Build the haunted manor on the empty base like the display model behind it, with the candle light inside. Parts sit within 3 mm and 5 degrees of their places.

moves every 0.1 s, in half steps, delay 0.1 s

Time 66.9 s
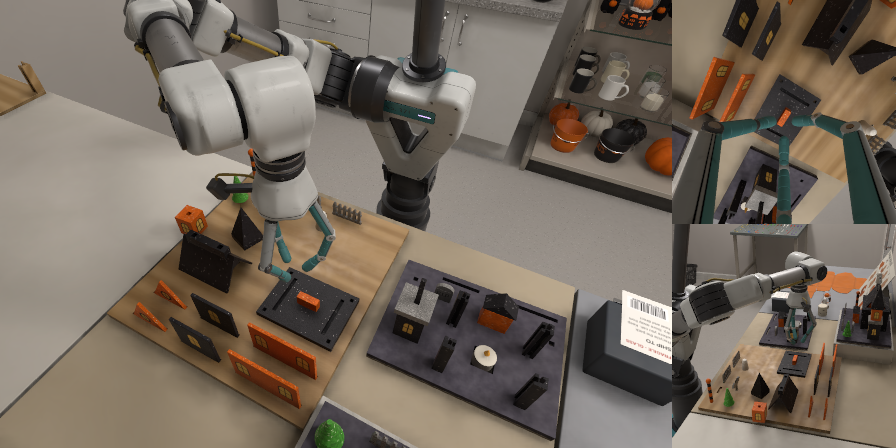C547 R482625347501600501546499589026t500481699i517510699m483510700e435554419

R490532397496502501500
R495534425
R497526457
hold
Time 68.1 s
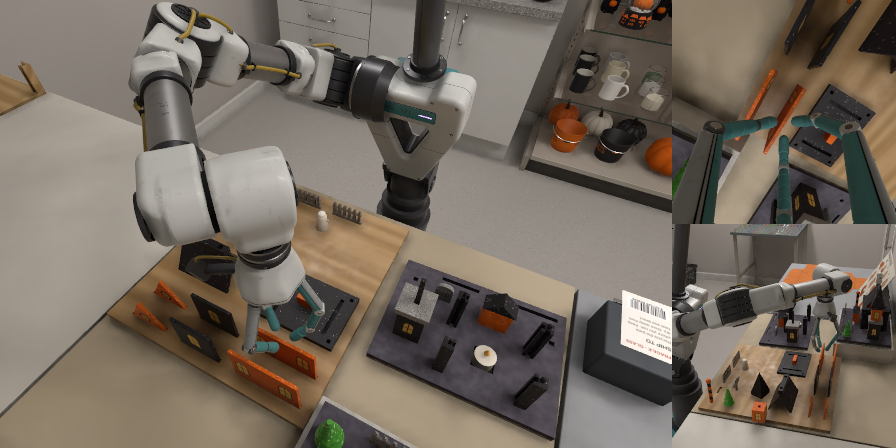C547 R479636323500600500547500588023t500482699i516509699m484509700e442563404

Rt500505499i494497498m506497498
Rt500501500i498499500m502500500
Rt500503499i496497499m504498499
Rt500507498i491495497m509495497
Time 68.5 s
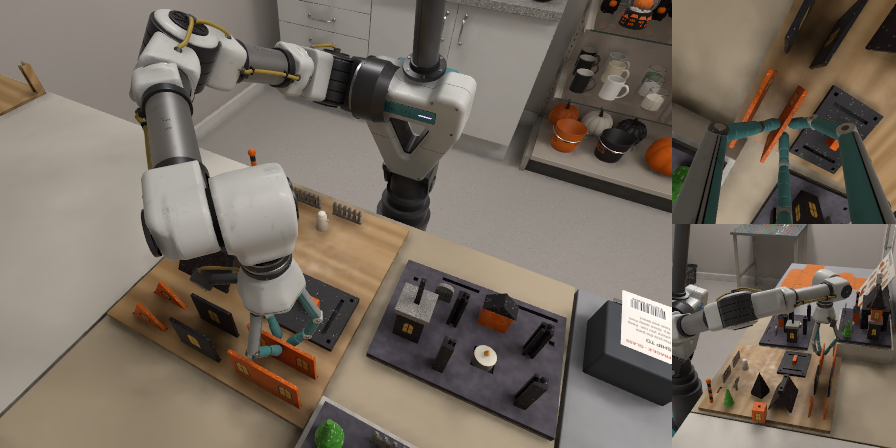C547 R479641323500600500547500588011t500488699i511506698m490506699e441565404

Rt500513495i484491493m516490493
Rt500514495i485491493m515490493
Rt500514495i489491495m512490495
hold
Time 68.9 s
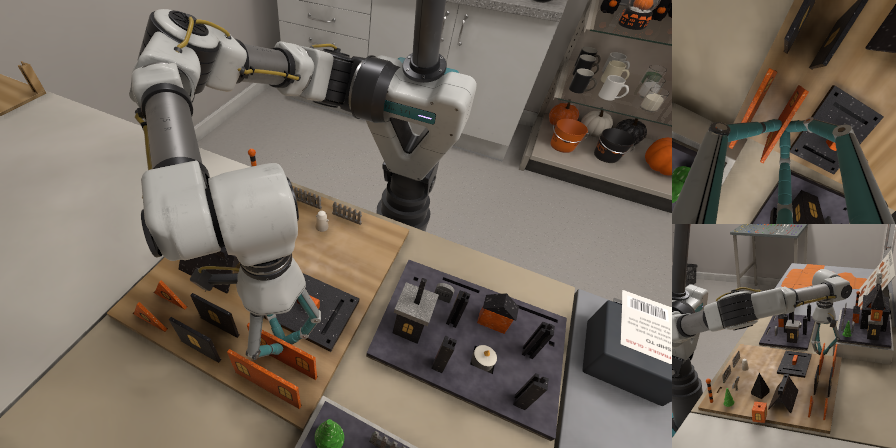C547 R479641323500600500547500588002t500490698i505505697m495505697e441565404

Ri490490496m511490495
Rt500514495
hold
hold
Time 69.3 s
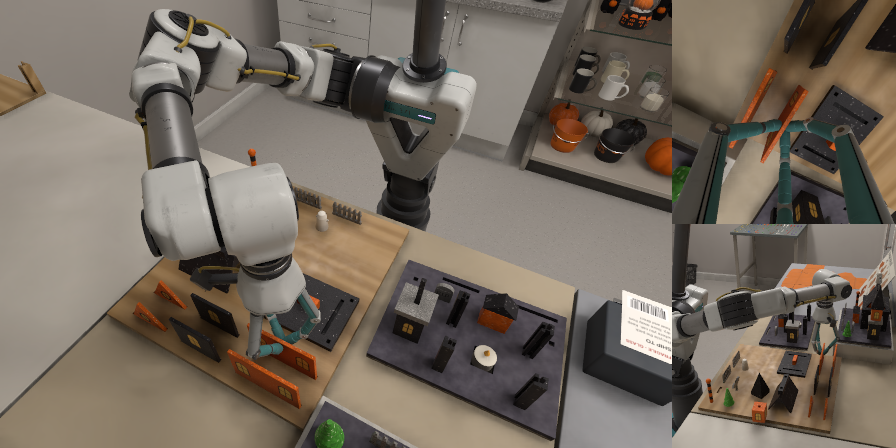C547 R479641323500600500547500588002t500490698i505504697m496504697e441565404

R504484501i491489495m510489494
R504470501
R504452501e513482501
R504438501
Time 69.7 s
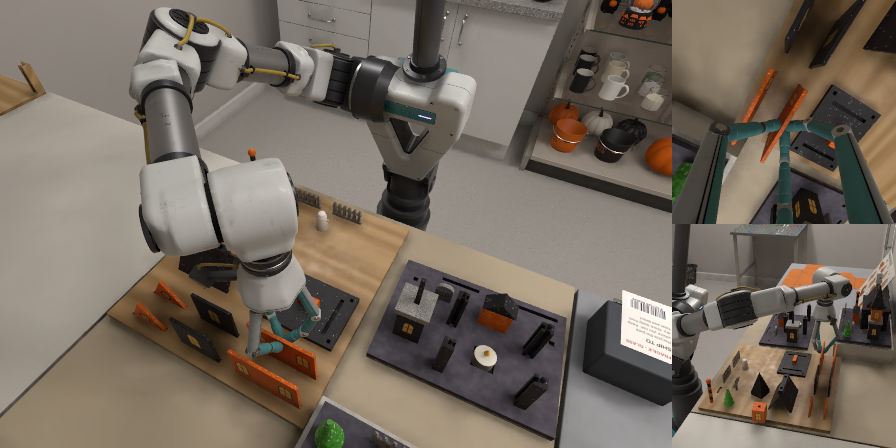C547 R479638323500600500547500588002t500490698i505504697m495504697e441564404

R513424503
R530412505t500514495i491489495m509488495
R555404506
R581404510
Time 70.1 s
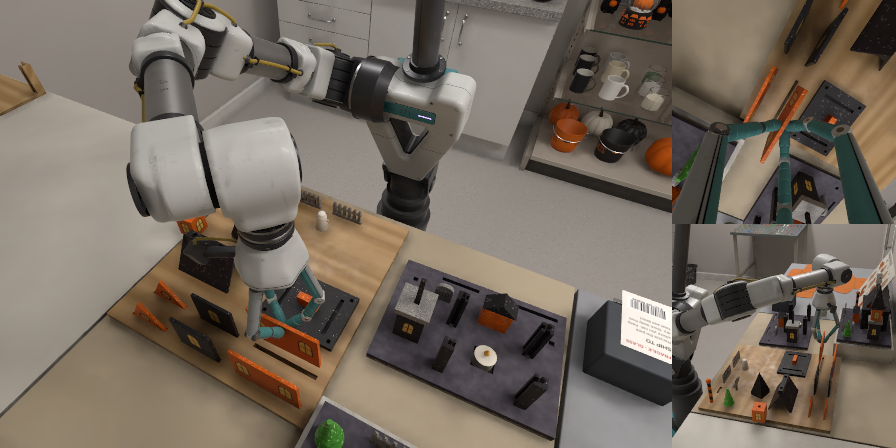C547 R481626323500600500547500588002t500490698i505504697m495504697e444559405

R602408513498498500500t500514495i488492494m513492494
R613416514498498499500
R619424515
R621432514e570468484
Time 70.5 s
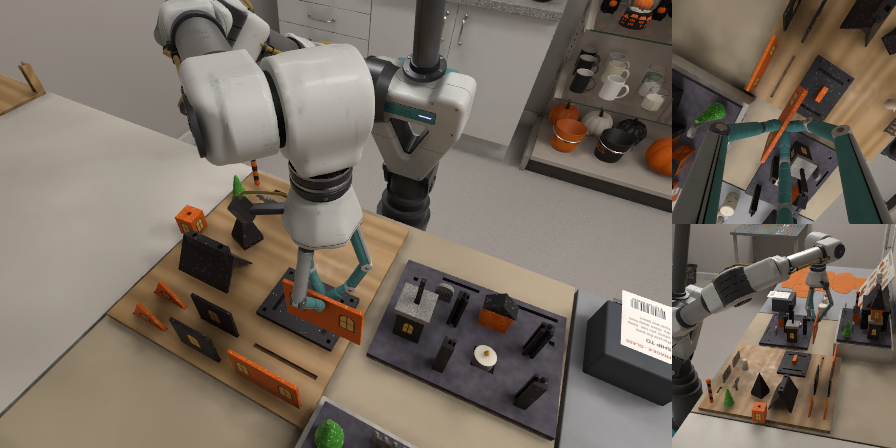C547 R497611325500600499546501589002t500490698i505504697m496504697e453552404

R626438515500498498500e578468482
R628440515
R630444516498498499500
R632448516
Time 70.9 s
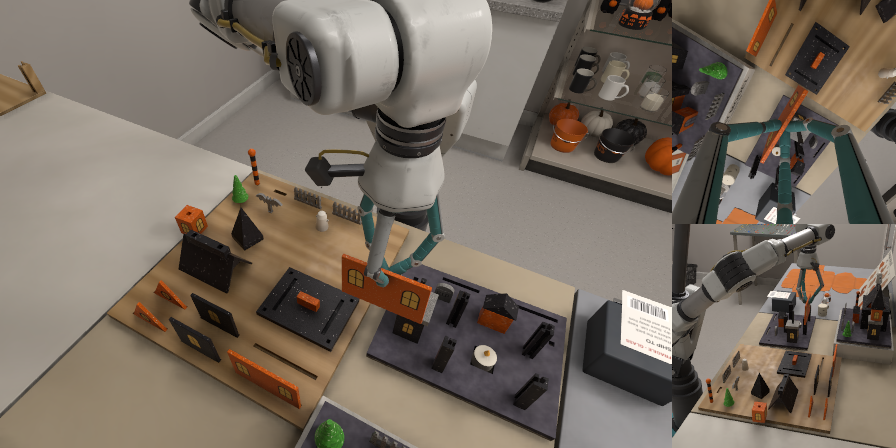C547 R518601327501600498546501589002t500490698i505504697m496504697e466546402

R634454517497498497500
R634462517i488491494m512490494
R636474517
R636492517
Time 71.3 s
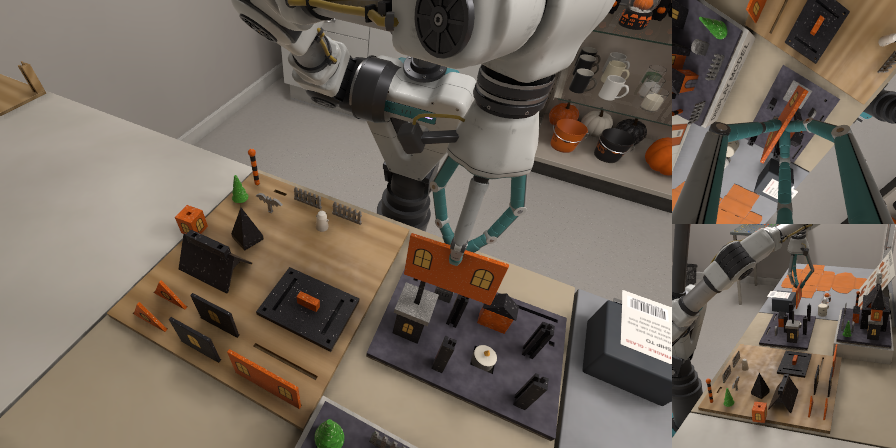C547 R539593330502600497545502589002t500490698i504504697m496504697e481543399

R632520516500498498500
R617550515498498499500
R590580512
R560600509e506522482
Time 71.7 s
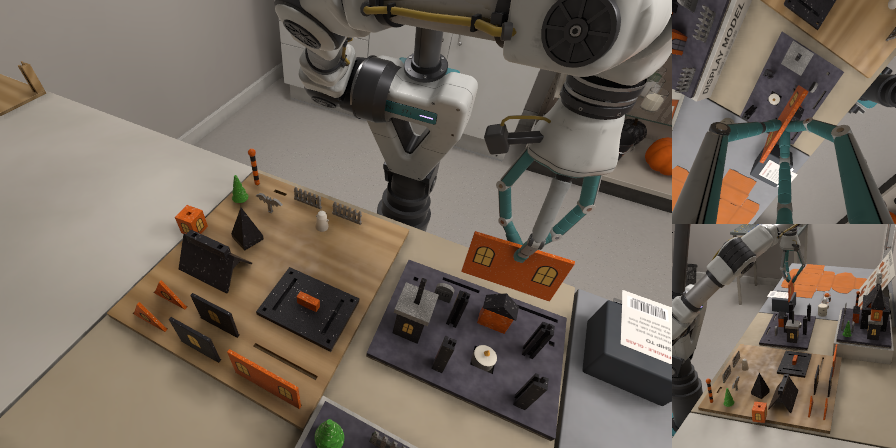C547 R558596332503600497544502590002t500490698i504504697m496504697e495544396

R533596506500500498500
R516578504
R505546503
hold
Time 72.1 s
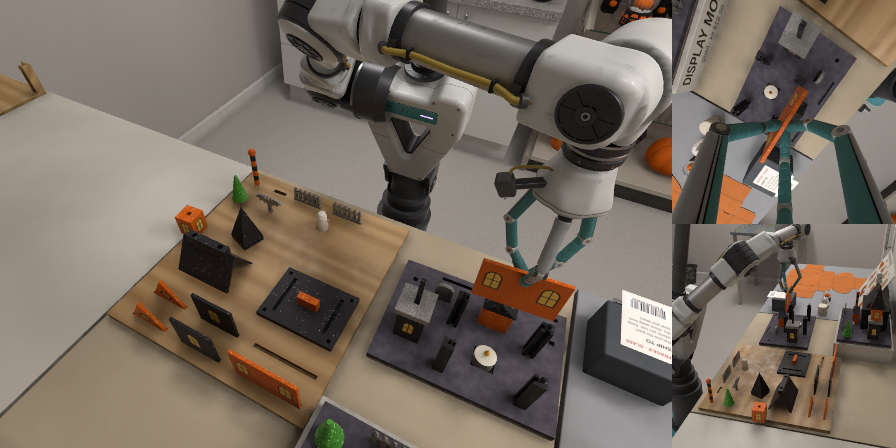C547 R566611333503600496544502590002t500490698i504504697m496504697e496547394

hold
hold
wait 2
R500502502498500499500
R500504502i489490494m512489494
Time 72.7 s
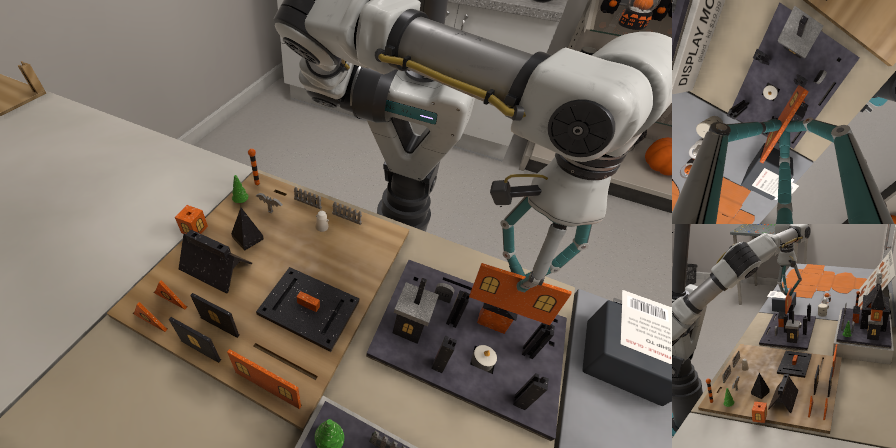C547 R566614333504600496544502590002t500490698i504504697m496504697e495548393

R501508504
R501510504
R499508504
R499508502500500502500
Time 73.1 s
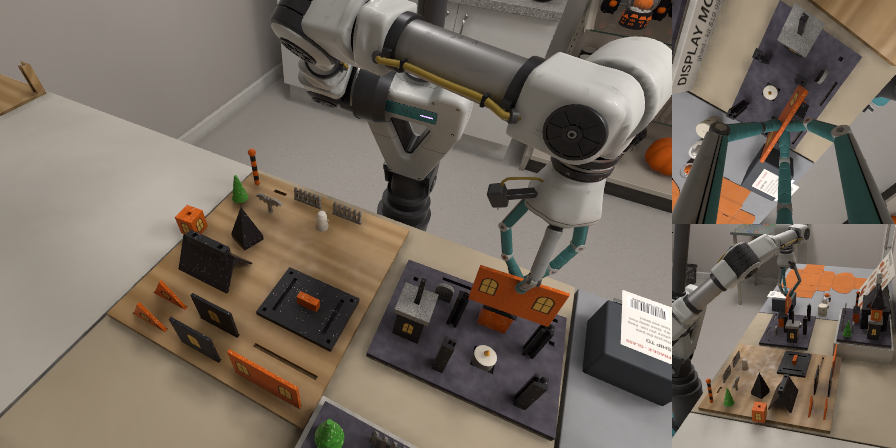C547 R566616333504600495544502590002t500490698i505504697m496504697e493548393

R502506501503500505500
R506508499504500509500
R510510498504500509500
R510510498
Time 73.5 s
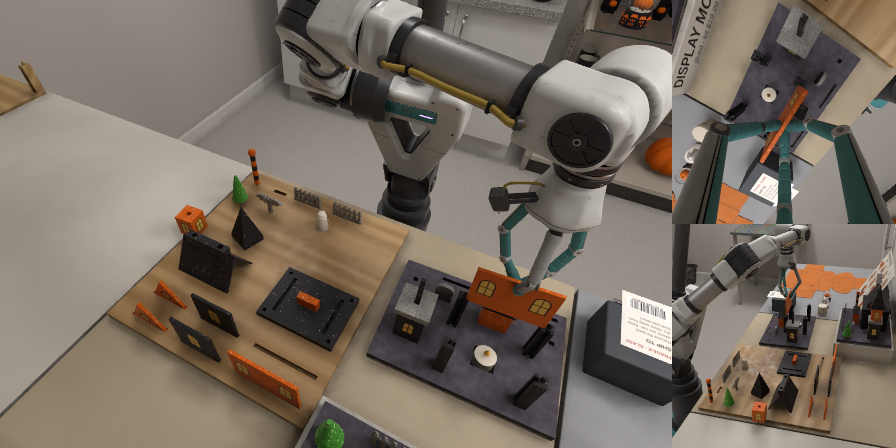C547 R566618333501600497544502590002t500490698i505504697m496504697e495549392

hold
hold
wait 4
R499498504
hold
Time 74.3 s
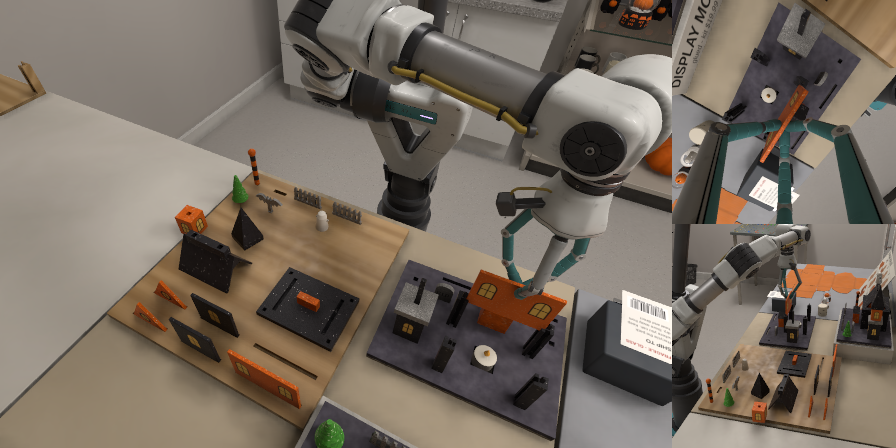C547 R567619333499600498544502590002t500490698i505504697m496504697e498550392

hold
hold
hold
R502516501
R502534501
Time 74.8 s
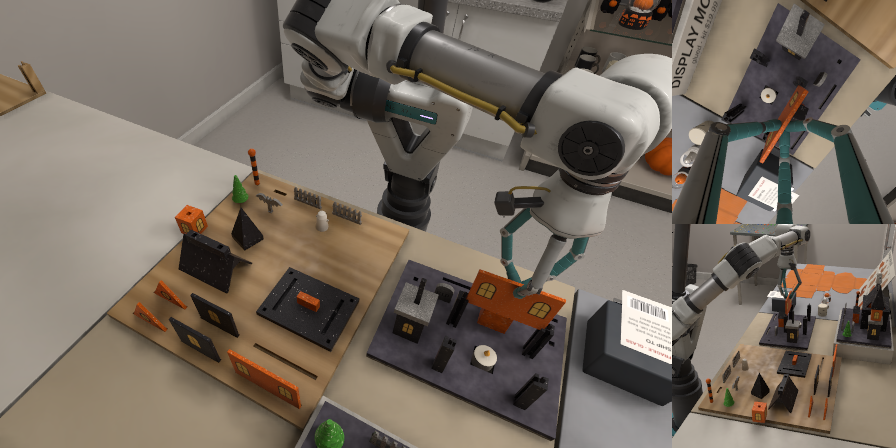C547 R567619333500600498544502590002t500490698i505504697m496504697e497549392

R500552502
R500558500
R500562502
R502560501
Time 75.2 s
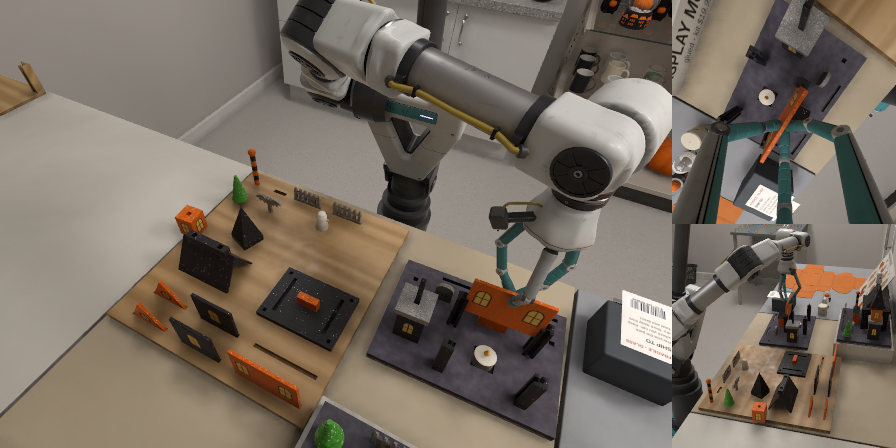C547 R566626333499600498544502590002t500490698i504504697m495504697e496552390

R502556501
R500546502i488492494m513491494
R500530502
hold
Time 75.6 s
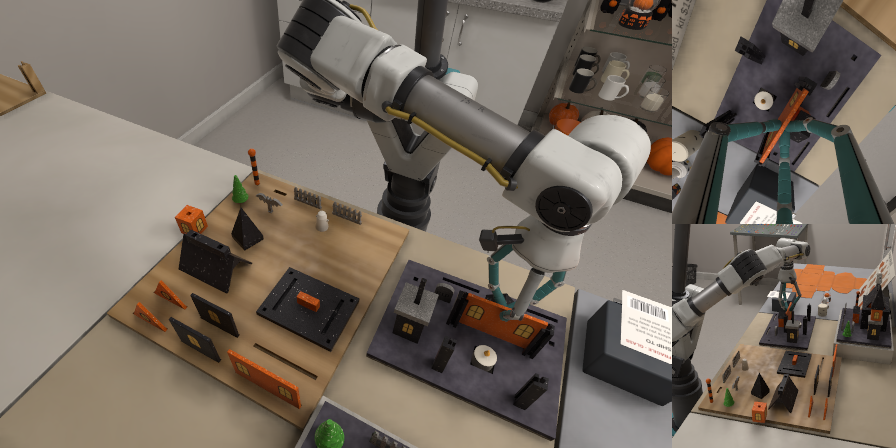C547 R567635333499600498544502590002t500490698i504504697m496504697e495555388

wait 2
Rt500510497i491493496m510493496
Rt500503499i497498499m503498499
Rt500499500i501500500m499500500
Rt500499500i501501500m499500500
Rt500499500i502501500m498501500
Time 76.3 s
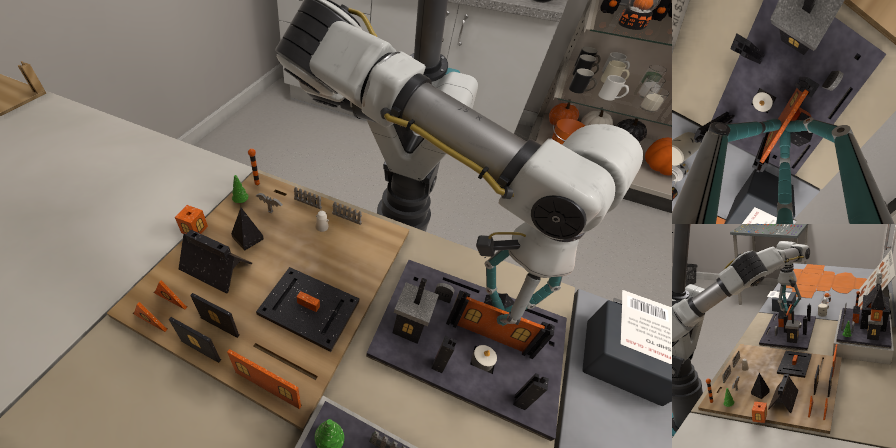C547 R566638333500600498544502590005t500488699i505505698m494505698e495556387

Rt500498500i502501500m498501500
Rt500497500i502501500m498501500
Rt500498500
Rt500500499i503501500m497501500
Rt500499500i504501501m496501501
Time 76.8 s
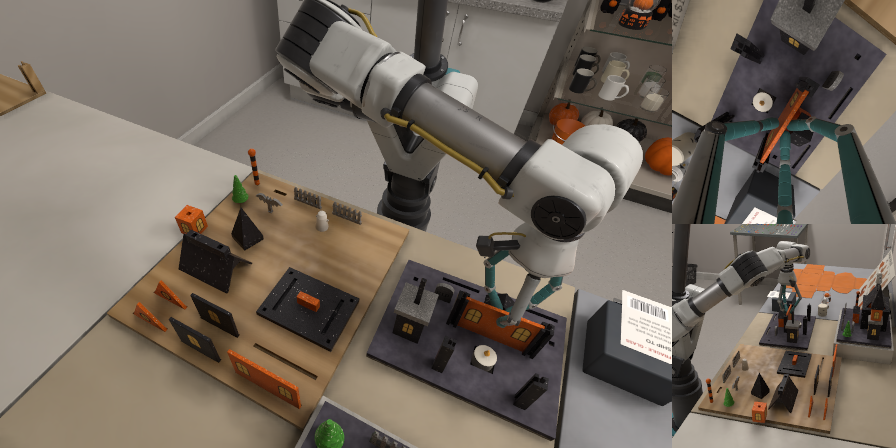C547 R566638333499600498544502590011t500486699i508507698m492506698e495556387

Rt500499501i505501501m495501501
Rt500498501
Ri502501501
Rm499501501
Ri501500501
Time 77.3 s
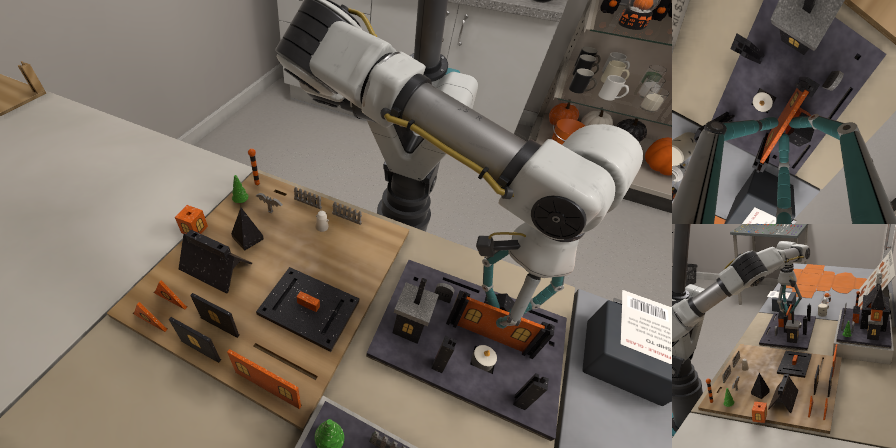C547 R566638333499600498544502590019t500484699i514508700m486508700e495556387

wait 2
R502488501
R502478501t500497501i502501500m497501500
R502464501i503502500
R499452502t500497500
R490432501
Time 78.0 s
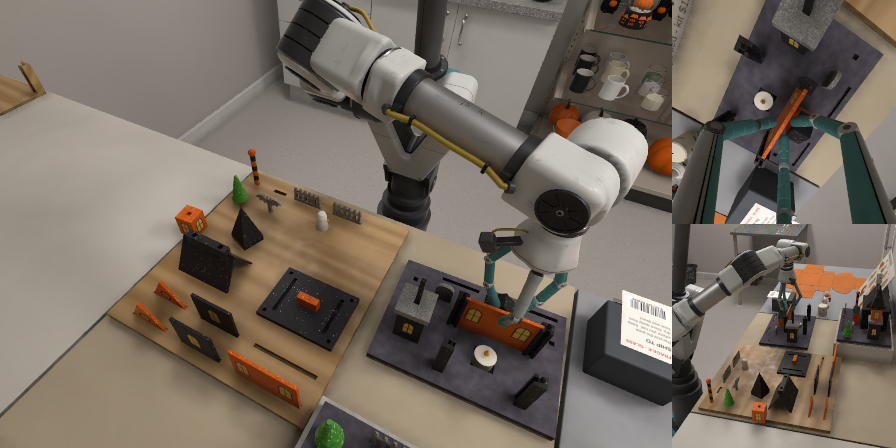C547 R567636333500600498544502590022t500482700i515509700m485509700e495555388

R475414500
R448404497e473468525
R418408494
R390424491
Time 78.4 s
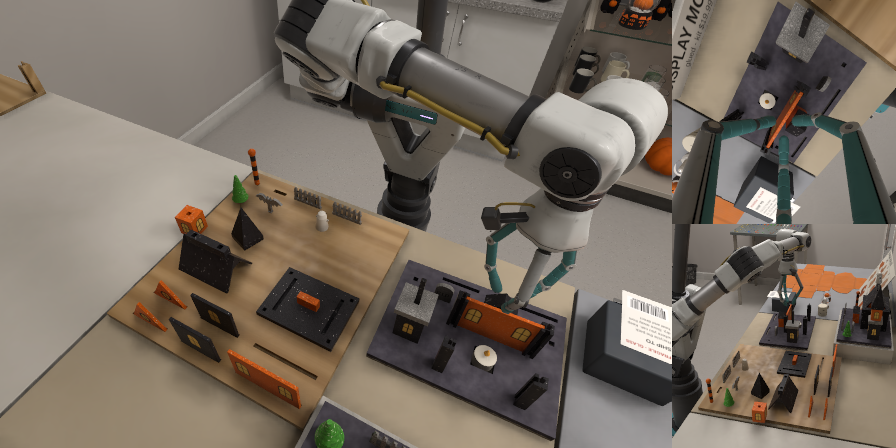C547 R563623333500600497544502590026t500480699i517510700m483509700e494551391

R373442489
R365460489
R361472488
R359480489502500501500
